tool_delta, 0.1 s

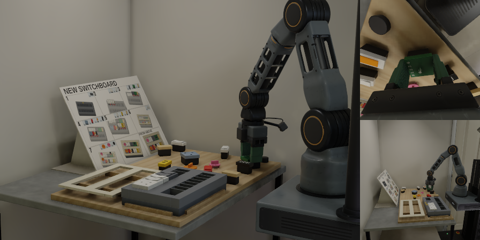R 231 451 1839, -1 100 0, 39 0 -92, 49. Base. Camera 504, 0 18 98, 100 -1 0

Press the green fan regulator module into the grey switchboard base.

R500500500500500500490 B500500500
